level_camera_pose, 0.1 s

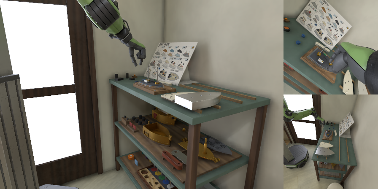R -20 97 1020, 12 99 1, 81 -10 58, 5, tips 15 32 125, 15 61 125, 7 44 74, -10 40 66. Base. Camera 1050, 0 26 97, 100 1 0
R495524505512599501581490558005t500500500i500500500m500500500r500500500 B500500500

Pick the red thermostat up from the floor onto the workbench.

B442499532
